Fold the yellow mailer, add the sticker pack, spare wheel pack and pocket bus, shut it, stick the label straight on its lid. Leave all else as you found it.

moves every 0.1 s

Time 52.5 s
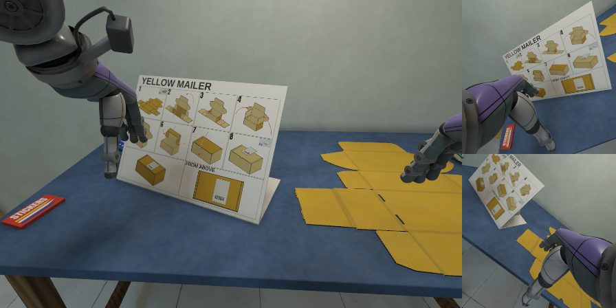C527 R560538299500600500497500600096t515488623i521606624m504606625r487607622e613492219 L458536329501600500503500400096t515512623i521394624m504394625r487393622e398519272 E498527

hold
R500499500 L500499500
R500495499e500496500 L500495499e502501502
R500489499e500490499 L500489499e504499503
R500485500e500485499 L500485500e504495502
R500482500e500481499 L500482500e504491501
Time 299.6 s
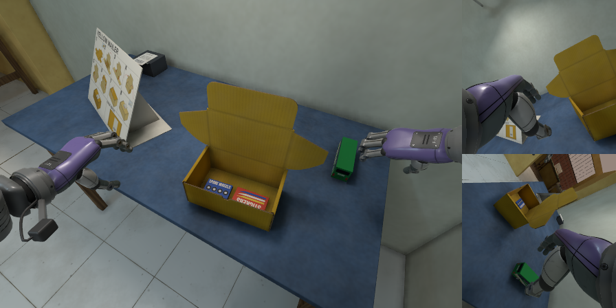C548 R588595332521589540412499547076t515501624i521592625m504592625r487593622e613498256 L440591326531583546477553418062t515492625i521415625m504415626r488414622e372536233 E500548

R520488513508508499500
R526486515510510498500
R530484515510513498500
R533484514510515499500e515526474
R533487512508515500500e515534472
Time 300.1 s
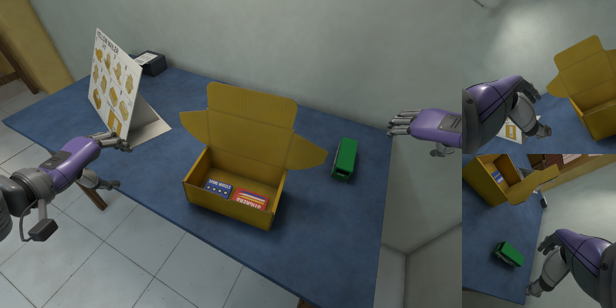C548 R604587340533581549425491566076t515501624i521592625m504592625r487593622e620507243 L440591326531583546477553418062t515492625i521415625m504415626r488414622e372536234 E500548

R531491509507515501500e514544472
R526495506504514503500e510549476
R517499505502511505500e506552482
R506505505500508507500e500557489
R497509506498504507500e495559497
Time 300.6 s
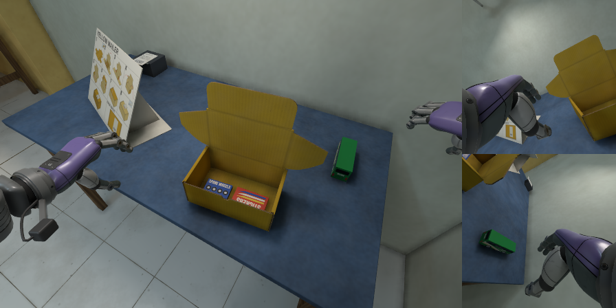C548 R613587344535582545442482579076t515501624i521592625m504592625r487593622e624533232 L440591326531583546477553418062t515492625i521415625m504415626r488414622e372536234 E500548

R492514507496499504500e490558505
R491522503492495498500e486554509
R488524502491491495500e483548513
R480524502491487496500e479544517
R474520502492484498500e478538519
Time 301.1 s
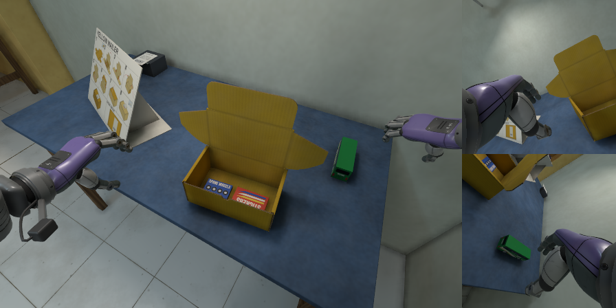C548 R605598345531588537429495571076t515501624i521592625m504592625r487593622e616561238 L440591326531583546477553418062t515492625i521415625m504415626r488414622e372536234 E500548

R471515503493483499500e477532521
R470512503494483499500e478526521
R472507503496484500500e480520519
R475506503498487500500e484515515
R482503502499491500500e489510510
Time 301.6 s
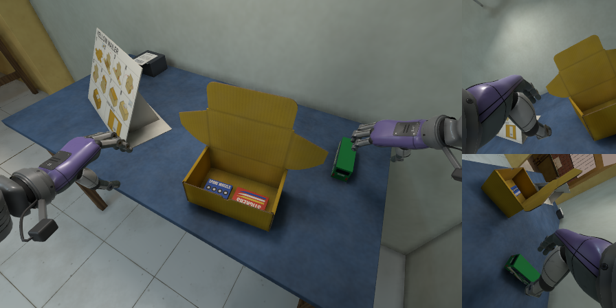C548 R591603347521590538413500549076t515501624i521592625m504592625r487593622e605575248 L440591326531583546477553418062t515492625i521415625m504415626r488414622e372536233 E500548

R490501501499495501500e493505507
R496500501e497502503
R499500500500499500500e499500501
hold
hold
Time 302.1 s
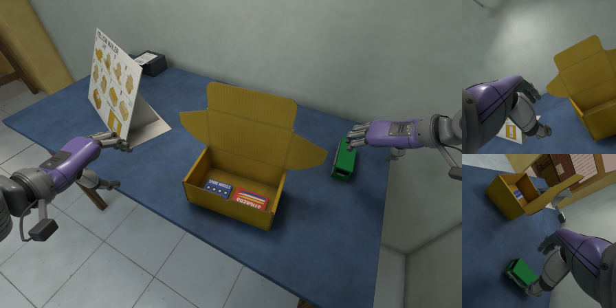C548 R588604347519591538410500544076t515501624i521592625m504592625r487593622e603576250 L440591326531583546477553418062t515492625i521415625m504415626r488414622e372536234 E500548

R501513510
R501525520
R500530525
R501529525500501500500
R501529524
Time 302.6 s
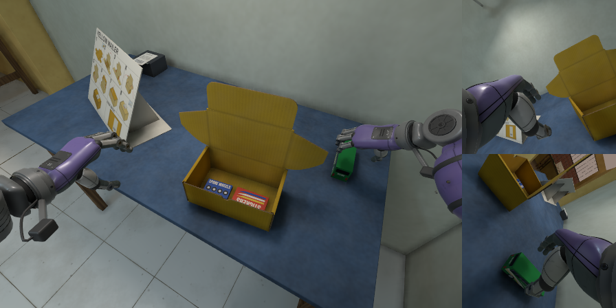C548 R588617358518591537411500545076t515501624i521592625m504592625r487593622e597578258 L440591326531583546477553418062t515492625i521415625m504415626r488414622e372536233 E500548

R500527522
R500517514
hold
hold
R500500499
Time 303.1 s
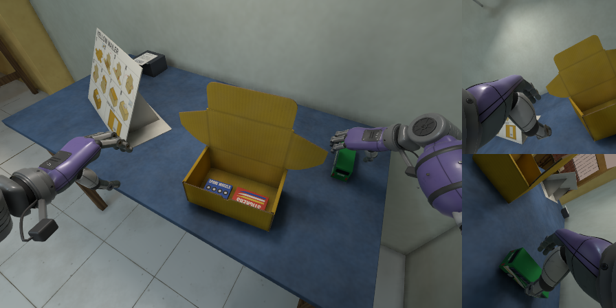C548 R588623363519591537411500545076t515501624i521592625m504592625r487593622e592578264 L440591326531583546477553418062t515492625i521415625m504415626r488414622e372536234 E500548

hold
hold
R502509504
R503517507
R502521509
R502520508
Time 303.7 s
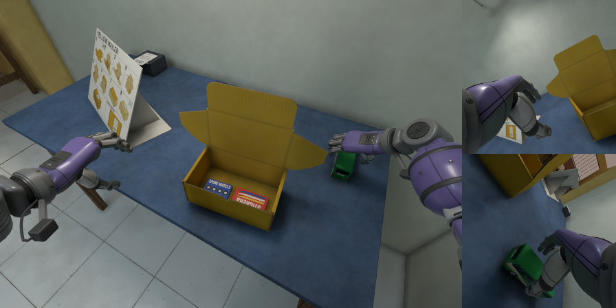C548 R589629365519591537411500545076t515501624i521592625m504592625r487593622e589578268 L440591326531583546477553418062t515492625i521415625m504415626r488414622e372536234 E500548

R502515506
R502510505
R502509504
R501508503
R501505502
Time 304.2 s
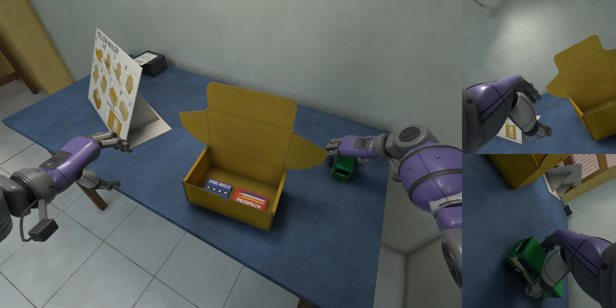C548 R590635368519591537411500545076t515501624i521592625m504592625r487593622e586577273 L440591326531583546477553418062t515492625i521415625m504415626r488414622e372536234 E500548

hold
hold
hold
Rt500506500i500493500m500495500r500496500
hold
Rt500506500i500494500m500495500r500496500
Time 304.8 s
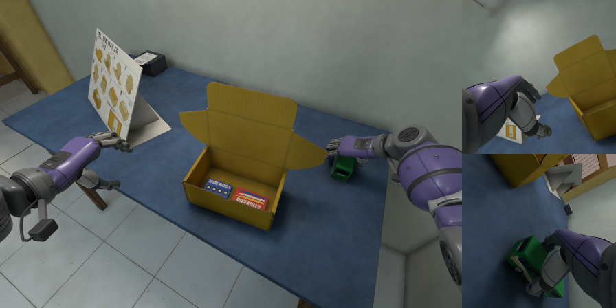C548 R590636368519591537411500545067t515505624i521587625m504589625r488590622e585577273 L440591326531583546477553418062t515492625i521415625m504415626r488414622e372536234 E500548

Rt500505500i500494500m500495500r500496500
Rt500505500i500494500m500495500r500496500
Rt500505500i500494500m500495500r500495500
Rt500504500i500495500m500495500r500495500
Rt500504500i500495500m500495500r500495500
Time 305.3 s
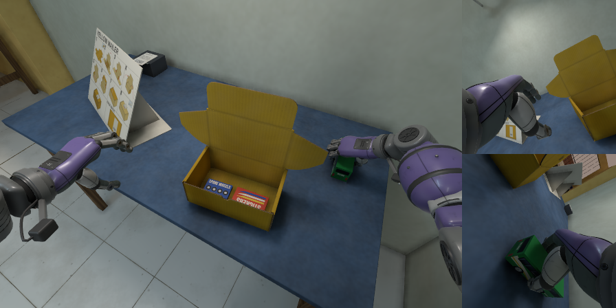C548 R590636368519591537411500545052t515513624i521578625m504581625r488583622e585577273 L440591326531583546477553418062t515492625i521415625m504415626r488414622e372536234 E500548

Rt500504500i500495500m500495500r500495500
Rt500504500i500496500m500495500r500495500
Rt500499500i500501500m500495500r500495500
Rm500495500r500495500
Rt500505500i500498500m500499500r500493500
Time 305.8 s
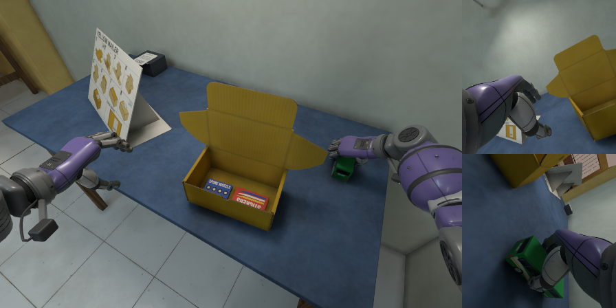C548 R590636368519591537411500545046t515514624i521576625m504575626r488576622e585577273 L440591326531583546477553418062t515492625i521415625m504415626r488414622e372536234 E500548

Rt501517498i499492499m500498499
Rt502526495i499487498m500495498r500496499
Rt502527494i499487497m500493498r500495498
Rt502527494i500485497m501492498
hold
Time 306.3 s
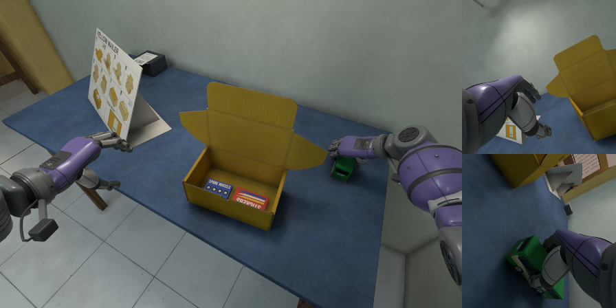C548 R590636368519591537411500545042t515517624i521574625m504574625r487573622e585577273 L440591326531583546477553418062t515492625i521415625m504415626r488414622e372536234 E500548

Rt501527494r501496499
hold
hold
R500487496
R500474492
R501468491
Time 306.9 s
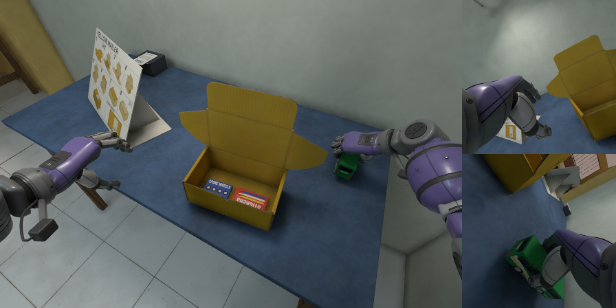C548 R590629366519591537411500545042t516517624i521573625m504573625r488573622e588578269 L440591326531583546477553418062t515492625i521415625m504415626r488414622e372536233 E500548

R500470489500501500500
R499473479500504500500
R498478467500507500500
R497480459500509501500
R497481456500510501500
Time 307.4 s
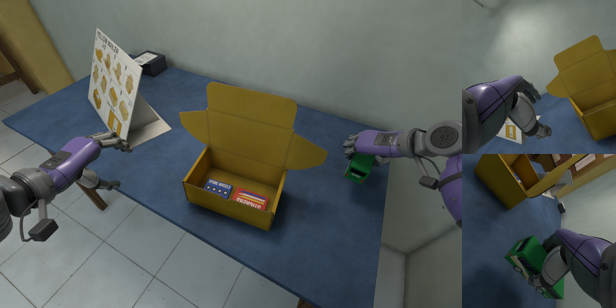C548 R589615350524591535417500555042t516517624i521573625m504573625r488573622e599580252 L440591326531583546477553418062t515492625i521415625m504415626r488414622e372536234 E500548

R497482455500511500500e516502454
R495483456500511500500e511501457
R489486461499513501500e504503464
R483490468499514501500e496508473
R477494472499516500500
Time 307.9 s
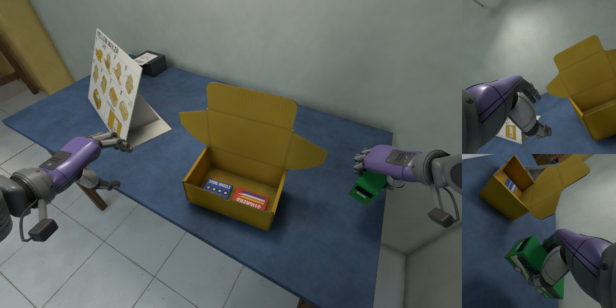C548 R583608328531591529432500574042t516517624i521573625m504573625r488573622e603582231 L440591326531583546477553418062t515492625i521415625m504415626r488414622e372536233 E500548

R473494475500516500500
R471494477500516500500
R472495478499516500500
R472496477499517500500t500527493
R471496479500517500500
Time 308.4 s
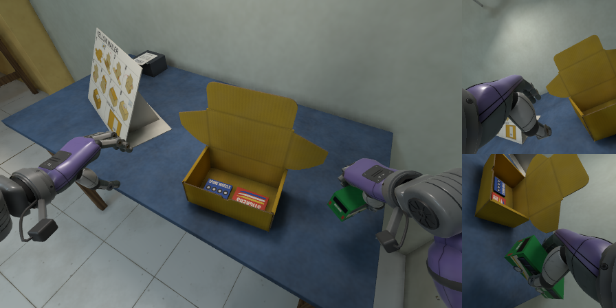C548 R568605315538591517459500591042t515517624i521573625m504574625r488573622e592591226 L440591326531583546477553418062t515492625i521415625m504415626r488414622e372536233 E500548

R466497490500516500500e464522515
R458498500499515500500
R454498508499514499500
R451499512500515499500
R451499513500515500500
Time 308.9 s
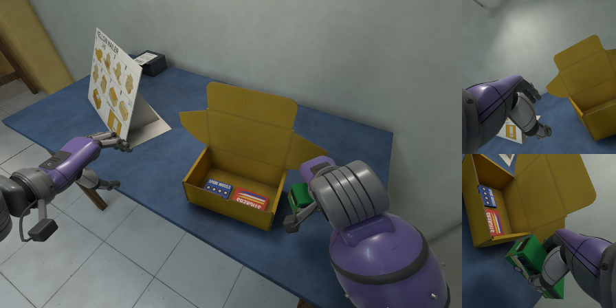C548 R545604317542591505487500599042t516517624i521573625m504574625r488573622e569601240 L440591326531583546477553418062t515492625i521415625m504415626r488414622e372536233 E500548

R451498512500514500500
R452498512500514500500
R452499512500514500500
R452499512500514500500e456490526
R453499513500514500500
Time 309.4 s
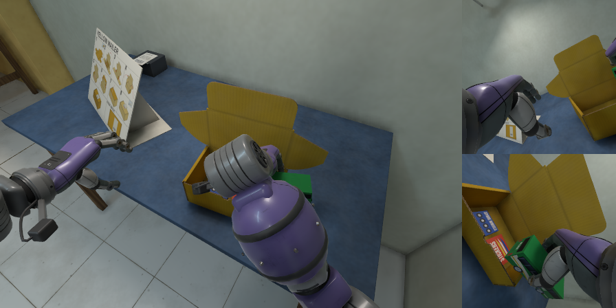C548 R518603323542591494515500599042t516517624i521573625m504574625r488573622e542600256 L440591326531583546477553418062t515492625i521415625m504415626r488414622e372536234 E500548

R456501520500514500500
R459503526500513500500e460478525
R462504530501512500500t499527494m500492498e470473530
R466504531501512501500e476469533
R481503519500507501500e487480521
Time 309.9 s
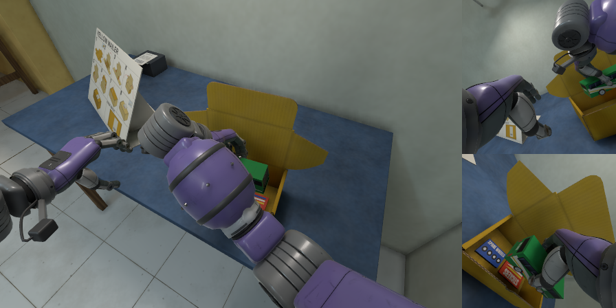C548 R498605337540590484538500592042t515517624i521573625m504574625r488573622e521586272 L440591326531583546477553418062t515492625i521415625m504415626r488414622e372536233 E500548

R495501506
hold
R501500500501500501500
hold
hold
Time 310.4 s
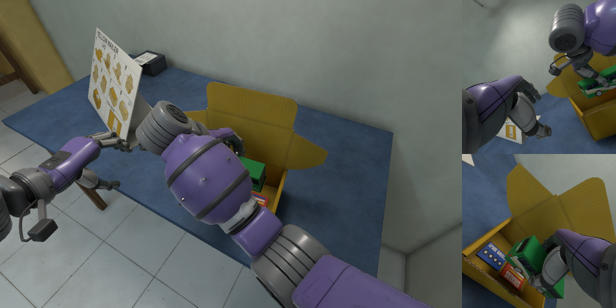C548 R497605337539591484539500592042t515517624i521573625m504574625r488573622e521585273 L440591326531583546477553418062t515492625i521415625m504415626r488414622e372536233 E500548

R503515507500499500500e509500504
R506529512e516499508
R506535510e516500508
R503534504e513500506
R501533500e511500504
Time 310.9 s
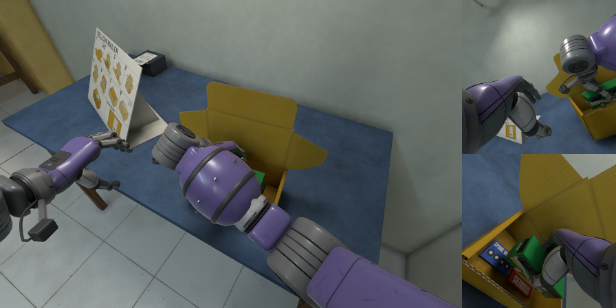C548 R499621341539591484538500592042t514517624i521573625m504574625r488573622e527585276 L440591326531583546477553418062t515492625i521415625m504415626r488414622e372536233 E500548

R500531500e508499504
R500524500e505499504
R500514500e503499503
R500510500e502499502
R500509500e502499502
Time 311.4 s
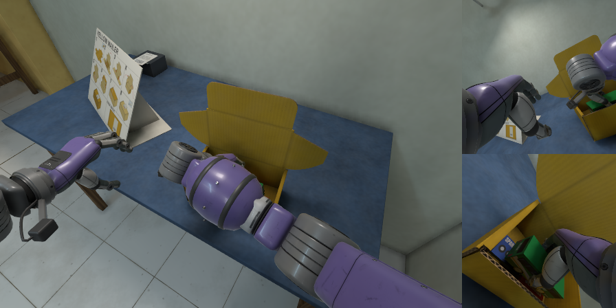C548 R499632341539591484538500592042t514517624i521573625m504574625r488573622e529584278 L440591326531583546477553418062t515492625i521415625m504415626r488414622e372536233 E500548

R500505500
hold
R500500500
hold
Rt500521496i500489498m500494499r500497500
R500501500t500507499i500496499m500498499r500499500
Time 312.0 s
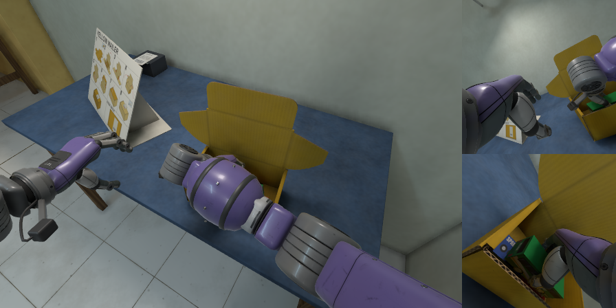C548 R499633341539591484538500592042t514516624i522573625m504574626r488574622e530584278 L440591326531583546477553418062t515492625i521415625m504415626r488414622e372536233 E500548

R500503500t500499500i500501500m500501500r500501500e501498503
Rt500499500i500501500m500501500
Rt500499500i500502500m500502500r500502500
Rt500498500i500502500m500503500r500503500
Rt501496500i500505500m500506500r500506500
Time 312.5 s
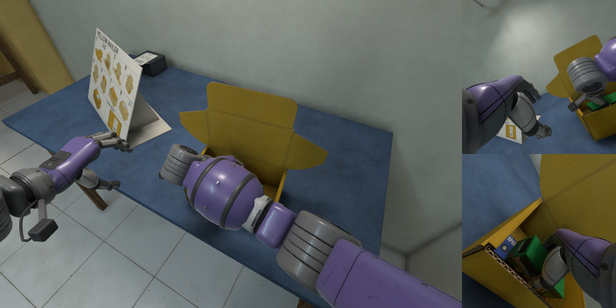C548 R499633341539591484538500592049t514513625i522576625m504577625r488577622e530583279 L440591326531583546477553418062t515492625i521415625m504415626r488414622e372536233 E500548

Rt501494500i500508500m500508500r500509500
R500496500t501496500
R500478500e508492511
R500459500e515483521
R501459498t500501500e515481520
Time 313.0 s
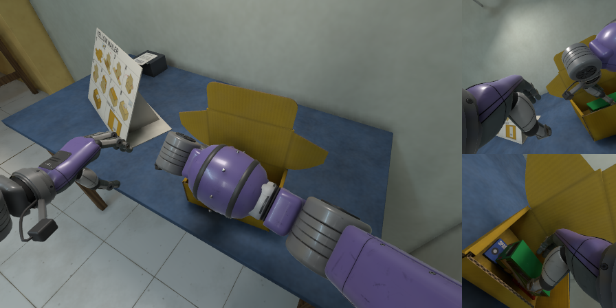C548 R499622341539591485538499593060t515509625i522584625m504584625r488585622e534580283 L440591326531583546477553418062t515492625i521415625m504415626r488414622e372536233 E500548

R501467496e514478521
R500471495e520459532
R507472493500499501500e529447537
R521474488501496503500e543457525
R532480483502493507500e556475509
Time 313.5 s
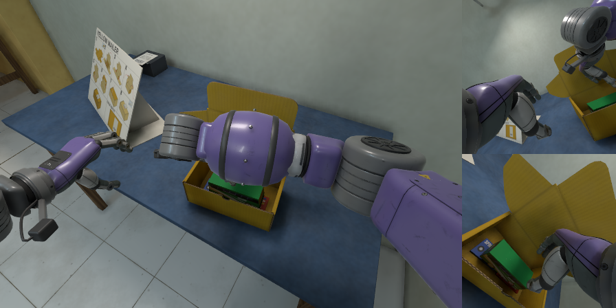C548 R505607336536593489533498594060t515510625i522584625m504584625r488585622e548561297 L440591326531583546477553418062t515492625i521415625m504415626r488414622e373536233 E500548

R542486481503490510500e570481498
R547493480504487511500e577487486
R549495479505486512500e579491473
R549495479504487512500
R550495479504487512500
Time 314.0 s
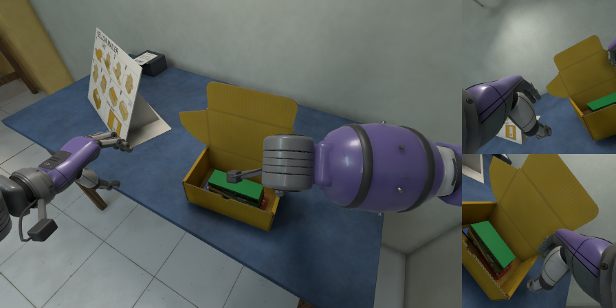C548 R529603326516599504510494599060t515510625i522584625m504584625r488585622e589554286 L440591326531583546477553418062t515492625i521415625m504415626r488414622e372536233 E500548

R549496480505486512500
R548496481506486512500
R541496484505489510500
R522497490502494506500
hold
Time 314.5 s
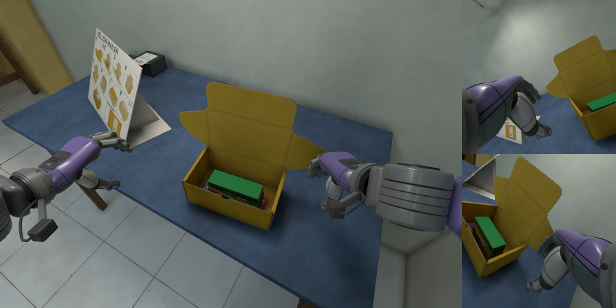C548 R547601318499599514492486599060t515510625i522584625m504584625r488585622e617544255 L440591326531583546477553418062t515492625i521415625m504415626r488414622e372536234 E500548

R500500501500500500500
hold
hold
R500500500 B500501499
B500504496
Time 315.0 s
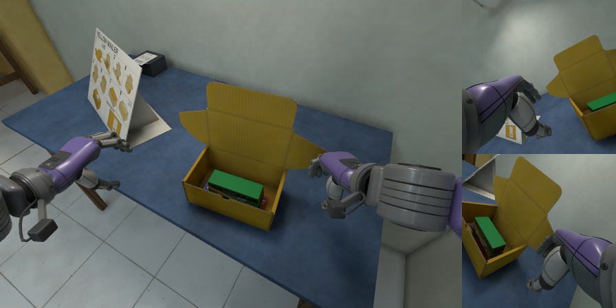C548 R547601318499599514493486599060t515510625i522584625m504584625r488585622e617543255 L440591326531583546477553418062t515492625i521415625m504415626r488414622e372536233 E500548

B500509490
B499514483
B499518478
B500522474
B500526469
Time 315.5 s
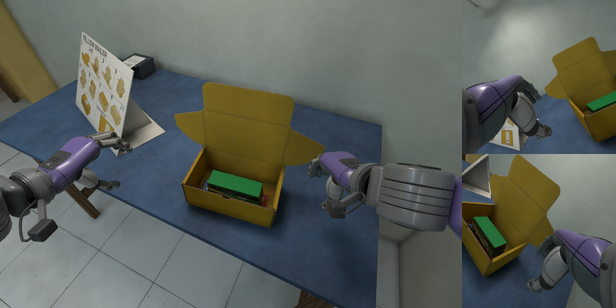C548 R547601318499599514493486599060t515510625i522584625m504584625r488585622e617543255 L440591326531583546477553418062t515492625i521415625m504415626r488414622e372536234 E500548

B499529465
B499533461
B500535458
B500536456
B500536457
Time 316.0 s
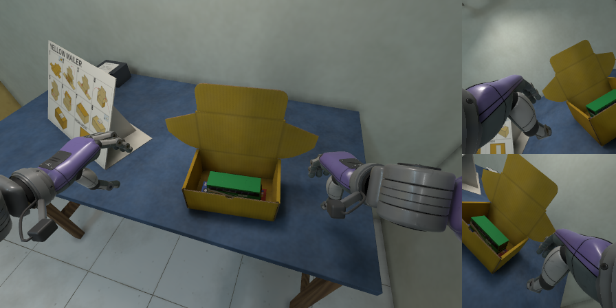C548 R547601318499599514493486599060t515510625i522584625m504584625r488585622e619543257 L440591326531583546477553418062t515492625i521415625m504415626r488414622e374535231 E500548

B500537456
B500536456
B499534458
B499533461
B500530465
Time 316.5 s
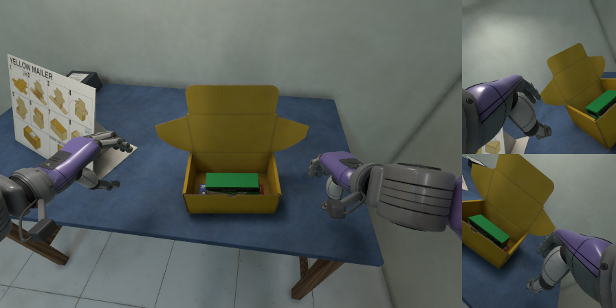C548 R547601318499599514493486599060t515510625i522584625m504584625r488585622e619543257 L440591326531583546477553418062t515492625i521415625m504415626r488414622e374535232 E500548

B500526469
B499522472
B499518477
B500514483
B500510489
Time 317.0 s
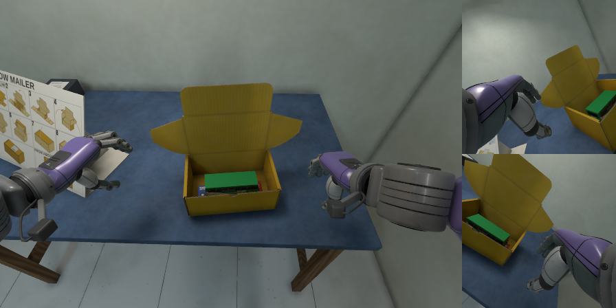C548 R547601318499599514493486599060t515510625i522584625m504584625r488585622e618543255 L440591326531583546477553418062t515492625i521415625m504415626r488414622e373535234 E500548

hold
hold
hold
hold
hold
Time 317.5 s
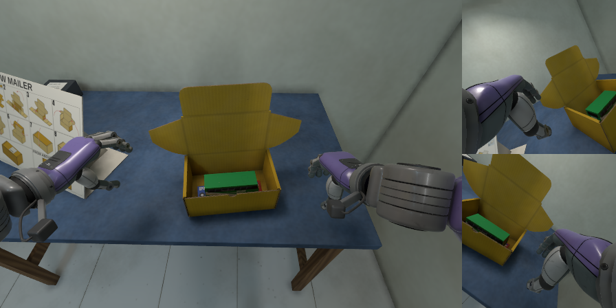C548 R547601318499599514493486599060t515510625i522584625m504584625r488585622e617543255 L440591326531583546477553418062t515492625i521415625m504415626r488414622e372535233 E500548

hold
Lt500501500i500498500m500502499
Lt500506501i499492501m500517493r500510498
Lt500514500i496485500m501531478r500528486
Lt500516499i495487499m502533462r502542464
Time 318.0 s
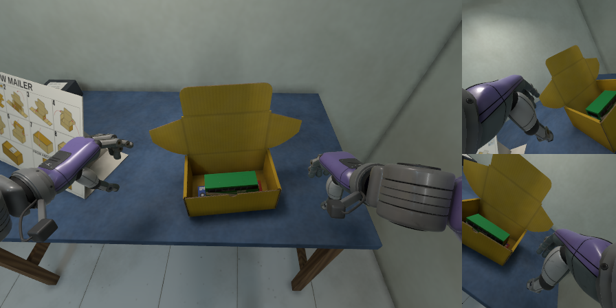C548 R547601318499599514493486599060t515510625i522584625m504584625r488585622e617543255 L440591326531583546477553418065t515502625i518402626m505442609r488437612e372536233 E500548

Lt500513498i496489498m502522463r503532452
Lt500507498r502513462
hold
Lm500501494
Lm500500495
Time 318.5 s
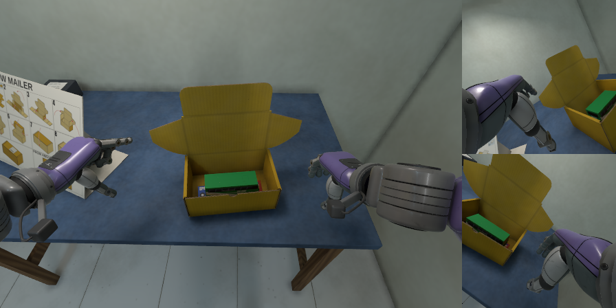C548 R547601318499599514493486599060t515510625i522584625m504584625r488585622e617543255 L440591326531583546477553418071t515512623i515395624m506457576r490459566e372536233 E500548

hold
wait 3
Rt500499500i499502500m500498499
Rt500493501i498509501m500484493r500490497
Rt500486500i496515500m501469478r500472486
Rt500482498i495514499m502467462r502459464
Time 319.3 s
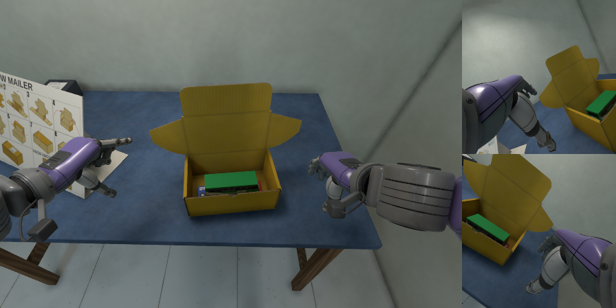C548 R547601318499599514493486599062t515505625i520591626m504572620r488578620e617543255 L440591326531583546477553418071t515512623i515395624m506457574r490459566e372536233 E500548

Rt500486498i496512498m501478463r503469453
Rr502487463
hold
Rm500500494r500500494
hold
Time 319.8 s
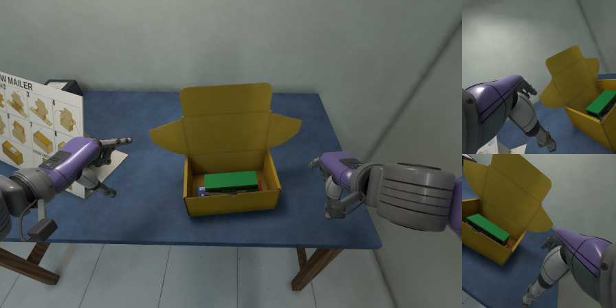C548 R547601318499599514493486599072t515488623i515606624m506543577r490540567e617543255 L440591326531583546477553418071t515512623i515395624m506457574r490459566e372536233 E500548

hold
hold
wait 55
R485488508505499501500t500504501i500490501 L507506502498506503500t500490501i500505501
R471476517509497501500t500510502i500485502 L514512505497513506500t500484501i500510501
R467472520510497501500t500512501i500485501 L517512507497516507500t500484501i500512501
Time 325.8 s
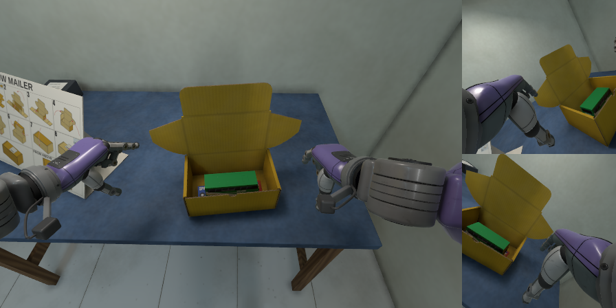C548 R541596322498598520491480597062t515493624i515595625m506544574r490540566e615545260 L443594326531586541468550420058t515502624i515402626m506457574r490459566e373540235 E500548

R468473519510498502500t500512500i500487500 L518511506497516507500t500486500i500509499
R468473518511497502500t500510500i500489500 L519510505497515507500t500486500i500510499e505504524
R469473518511497502500t500511500i500489500 L518510505497515507500t500487500i500511500e505502524
R468473519511497502500t500511500i500495500e478501527 L517511505497516507500t500489500i500513500
R466472520511497502500t500510500i500496500 L518512506497516507500t500493500i500512500
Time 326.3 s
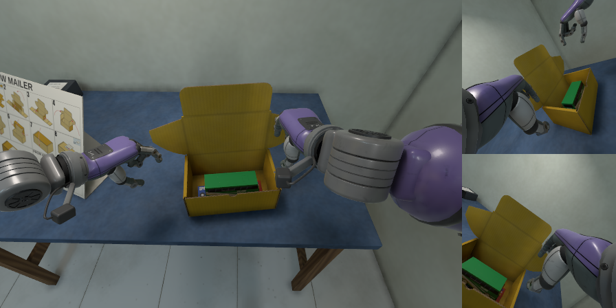C548 R523581333493592539487460591034t515511625i515578626m506544574r490540566e604548275 L452600329530591527440540431028t515481624i515421625m506457574r490459566e376542248 E500548

R466472520511497502500t500499500i500497500 L518512506496516508500t500499500i500505500
R466472519511497502500t501507499i501486498m501500498r500500498 L518512505496516508500t500499500i500504500
R466471519512497502500t500501500i500499500m501500500r500499500e473498524 L518512505497516507500t500498500i500504500
R465471520512497502500i500502500r500500501e473496522 L518513506497517506500t500501500i499500500
R465472521511497502500t499501500i499506501m500500501r500500501e472496520 L515512507498517505500t500496499i500504499
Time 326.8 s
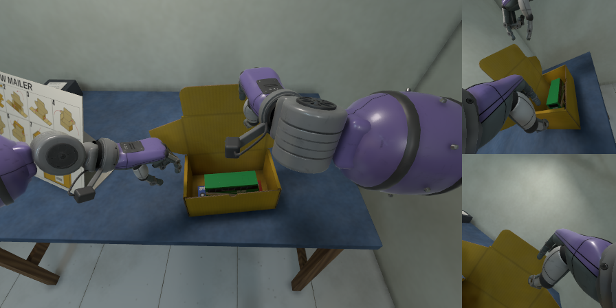C548 R504565345487581557484442580027t515516625i516573625m507544574r490540566e590548288 L462607332523596513417527450020t515478624i515429625m506457574r490459566e383545263 E500548

R466473521511497502500e473497518 L512513508499517503500t500499500i500501500
R470485526510498502500t500502500e474501515 L511514508499517502500
R474501534508499502500e475506511 L511513508500517502500i500499500
R482512529505499501500 L510515508500516502500
R492520515 L508517507499514502500
